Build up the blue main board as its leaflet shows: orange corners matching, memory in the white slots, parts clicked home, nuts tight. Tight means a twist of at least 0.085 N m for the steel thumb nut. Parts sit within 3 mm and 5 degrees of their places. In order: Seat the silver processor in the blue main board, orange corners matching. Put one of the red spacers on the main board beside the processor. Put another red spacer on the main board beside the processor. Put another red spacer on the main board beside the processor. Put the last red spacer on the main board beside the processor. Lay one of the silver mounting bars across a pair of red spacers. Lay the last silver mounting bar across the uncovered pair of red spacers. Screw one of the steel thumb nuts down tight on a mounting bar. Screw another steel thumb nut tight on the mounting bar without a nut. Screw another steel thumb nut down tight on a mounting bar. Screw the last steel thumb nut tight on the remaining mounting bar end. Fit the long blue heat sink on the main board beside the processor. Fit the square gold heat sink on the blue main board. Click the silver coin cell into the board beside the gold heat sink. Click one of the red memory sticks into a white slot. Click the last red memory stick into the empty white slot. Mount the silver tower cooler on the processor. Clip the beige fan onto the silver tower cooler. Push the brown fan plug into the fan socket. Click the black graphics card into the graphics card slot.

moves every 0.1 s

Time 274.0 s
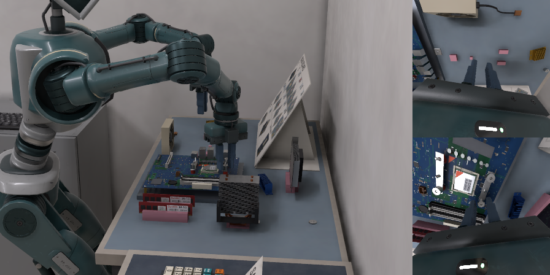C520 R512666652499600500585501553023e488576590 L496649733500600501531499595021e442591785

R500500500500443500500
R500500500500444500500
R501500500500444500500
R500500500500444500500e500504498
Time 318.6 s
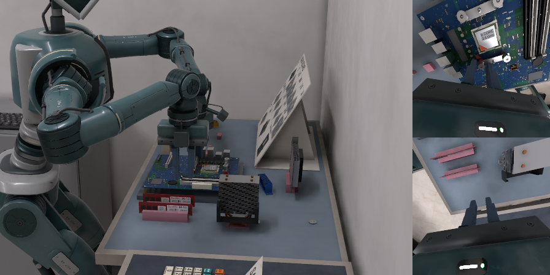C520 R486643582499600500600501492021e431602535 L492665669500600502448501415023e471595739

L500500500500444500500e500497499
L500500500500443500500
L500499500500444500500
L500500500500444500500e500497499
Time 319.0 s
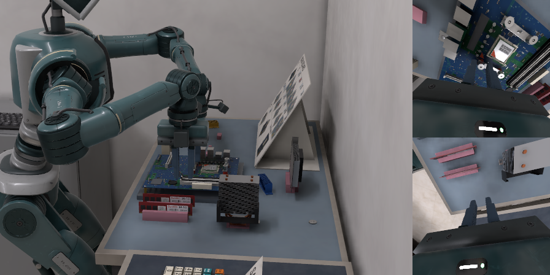C520 R486643582499600500600501492021e431603535 L492665669500600501527501404023e471594739

L500500500500444500500
L500500500500444500500
L500500500500443500500e500496499
L500500500500444500500
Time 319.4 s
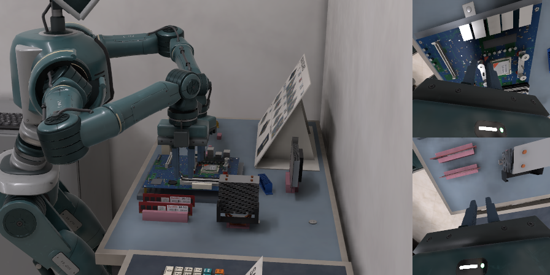C520 R487643582499600500600501492021e431602535 L492665669499600501590501456023e471593738

L500500500500457499500
L500500500500478499500
L500500500500494500500
hold
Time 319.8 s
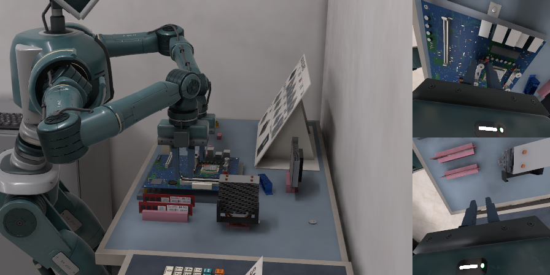C520 R486643582499600500600501492021e431602535 L492665669500600501600500494023e471592738

hold
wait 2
L500501500
hold
hold
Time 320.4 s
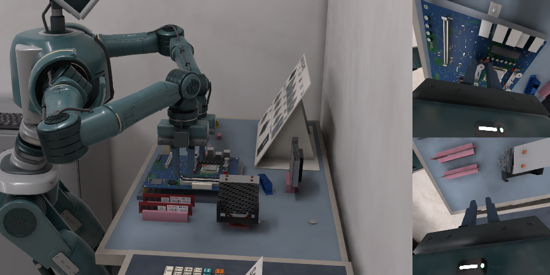C520 R486643582499600500600501492021e431602535 L492665669500600501600500493023e471592738

hold
L500500500500500500486
hold
hold
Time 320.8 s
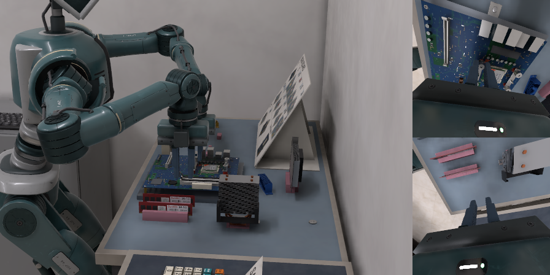C520 R486643582499600500600501492021e431602535 L492665669500600501600500493013e471592738

hold
L500500500500512500500
L500500500500534500495
L500500500500550500500e500501500
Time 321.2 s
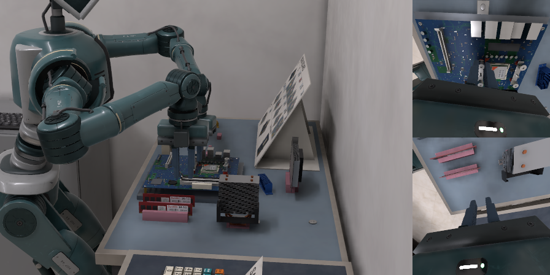C520 R486643582499600500600501492021e431602535 L492665669500600501592501462012e471593738

L500500500500555500500
L500500500500557500500
L500500500500556500500e500502501
L500500500500556500500
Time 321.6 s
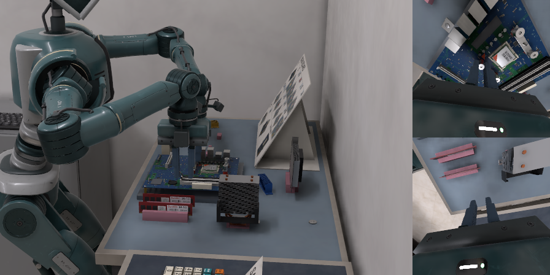C520 R487643582499600500600501492021e431602535 L492665669500600501535501406012e471594739

L500500500500556500500
L500500500500557500500e500500500
L500500500500557500500
L500500500500556500500
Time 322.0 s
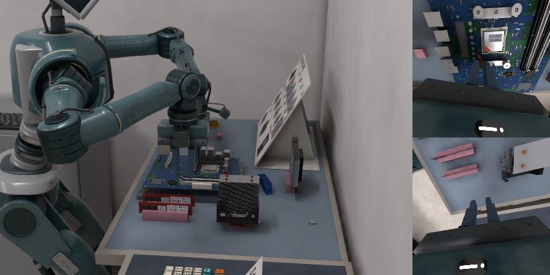C520 R486643582499600500600501492021e431602535 L492665669500600501454501411012e471595739

L500500500500556500500
L500500500500557500500e500501500
L500500500500556500500
L500500500500557500500
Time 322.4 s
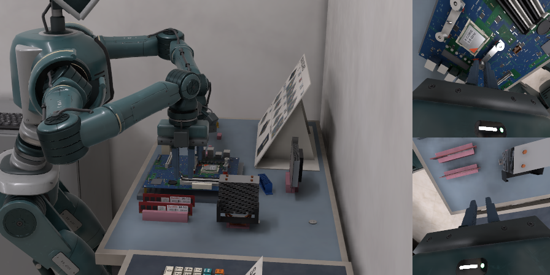C520 R486643582499600500600501492021e431603535 L492665669500600501403500474012e471596739

L500500500500556500500e500500500
L500500500500557500500
L500500500500557500500
L500500500500556500500e500501500
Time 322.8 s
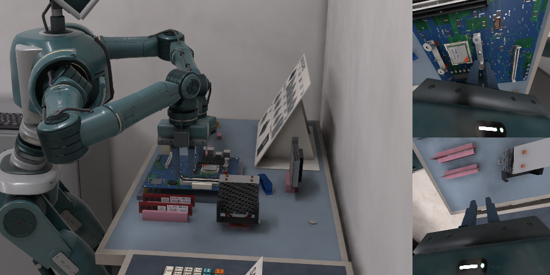C520 R487643582499600500600501492021e431602535 L492665669500600501416499554012e471597739

L500500500500556500500
L500500500500557499500
L500499500500556499500e500500500
L500499500500556500500
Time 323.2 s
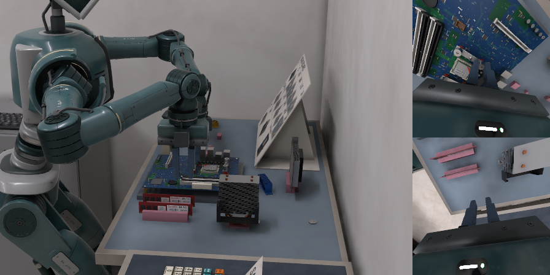C520 R487643582499600500600501492021e431602535 L492665669500600501483499599012e471597739

L500499500500556500500e500499500
L500499500500556500500
L500499500500557500500
L500499500500556500500e500499499
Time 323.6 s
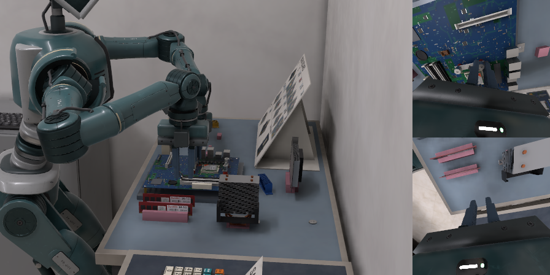C520 R486643582499600500600501492021e430602535 L492665669500600501562499579012e471597739

L500499500500557500504
L500499500500544500500
L500499500500522500500
hold
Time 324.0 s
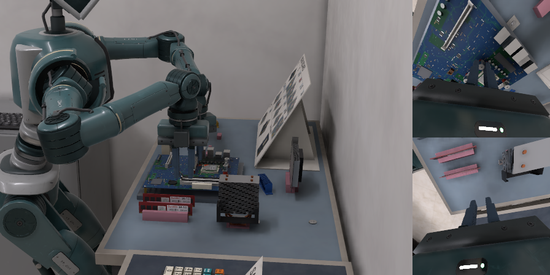C520 R486643582499600500600501492021e431602535 L492665669500600501592500539012e471598739

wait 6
L500498500
hold
hold
L500498500500500500510
hold
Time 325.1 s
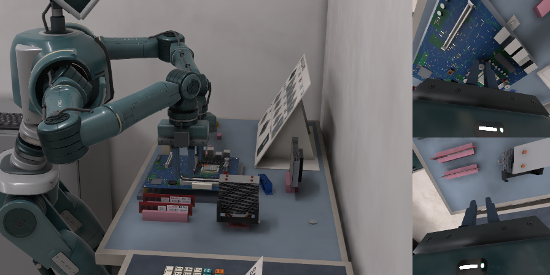C520 R487643582499600500600501492021e431602535 L492665669500600501592500539017e471597739

hold
L500501501
L500501501500488500500
L500501500500465500500e500499500
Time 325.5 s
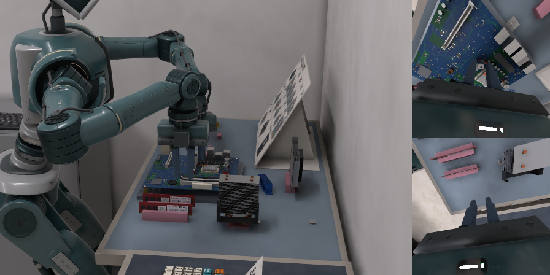C520 R486643582499600500600501492021e431602535 L492665669500600501589500545022e471597740

L500500500500449500500
L500500500500445500500e500497499
L500500500500445500500
L500500500500444500500
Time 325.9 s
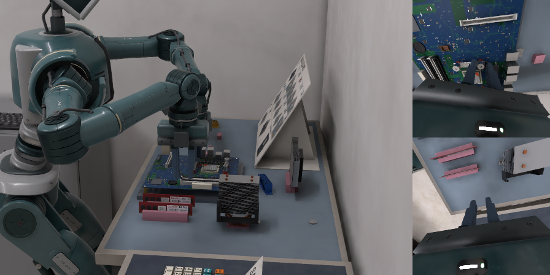C520 R486643582499600500600501492021e431603535 L492665669500600501532499595022e471597739

L500500500500443500500e500499500
L500500500500443500500
L500500499500443500500e500496499
L500501500500443500500
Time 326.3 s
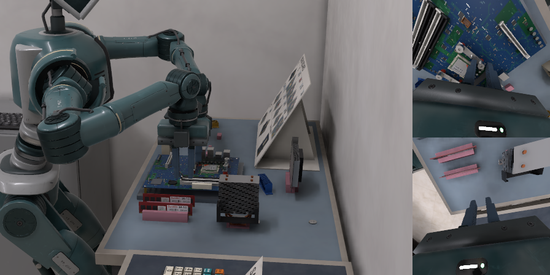C520 R486643582499600500600501492021e431602535 L492665669500600501451499587022e471596739

L500500500500444500500
L500500500500443500500
L500500500500444500500e500497499
L500500500500443500500
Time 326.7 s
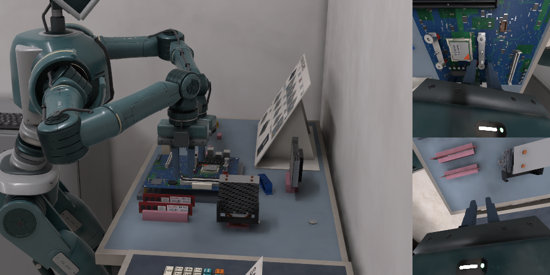C520 R486643582499600500600501492021e431603535 L492665669500600501403500523022e471596739

L500500500500444500500
L500500500500443500500e500499500
L500500500500444500500
L500500500500444500500e500496499
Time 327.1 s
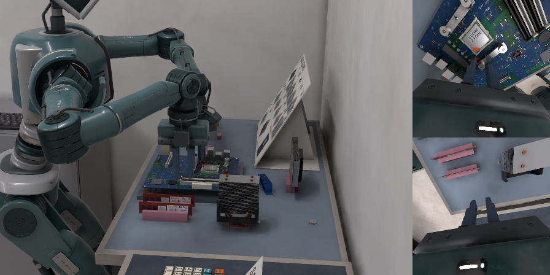C520 R487643582499600500600501492021e431602535 L492665669500600501417501444022e471595739

L500500500499443500500
L500499500499444500500
L500500500500443500500e500497499
L500500500500443500500
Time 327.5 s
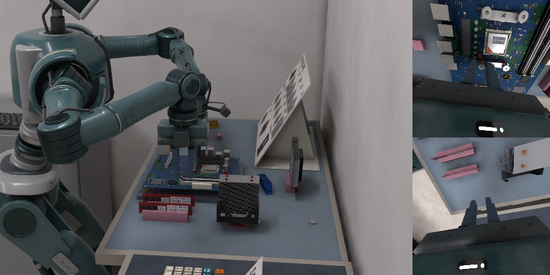C520 R486643582499600500600501492021e431602535 L492665669500600501487501401022e471594739

L500500499500444500500
L500500500500444500500e500497499
L500500500500444500500
L500500500499444500500
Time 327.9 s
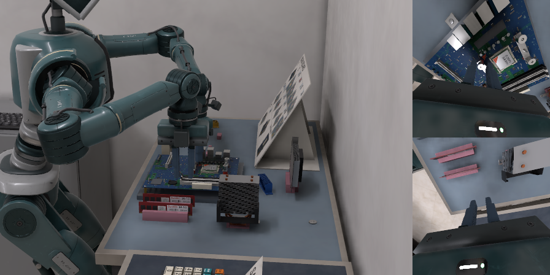C520 R487643582499600500600501492021e431602535 L492665669500600502563501423022e471593738

L499500500499443500500e500496499
L500500500500444500500
L500499500500456500500
L500500500500479500500
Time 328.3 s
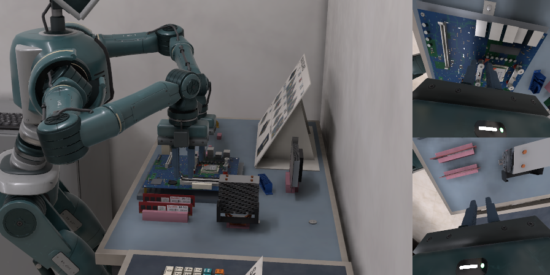C520 R486643582499600500600501492021e431602535 L492665669500600501599500488022e471592738

L500500500500494500500
hold
hold
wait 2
L500501500
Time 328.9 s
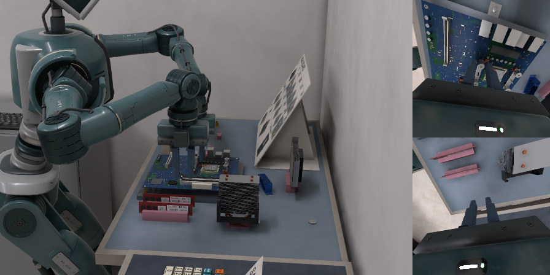C520 R486643582499600500600501492021e431602535 L492665669500600501600500494022e471592738

hold
hold
hold
L500500500500500500486
hold
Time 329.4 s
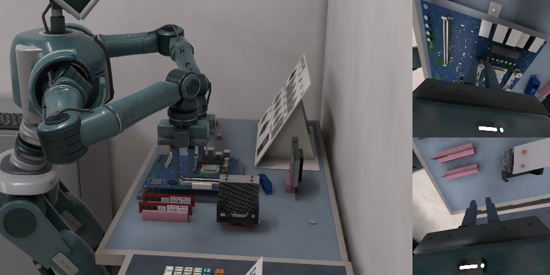C520 R486643582499600500600501492021e431602535 L492665669500600501600500494014e471592738

hold
hold
L500500500500512500500
L500500500500534500495
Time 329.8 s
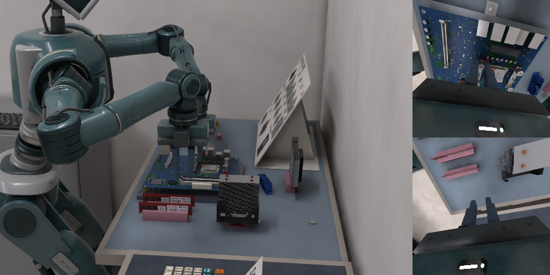C520 R486643582499600500600501492021e431602535 L492665669500600501598500481013e471593738

L500500500500550500500e500500500
L500500500500556500500
L500500500500556500500
L500500500500556500500
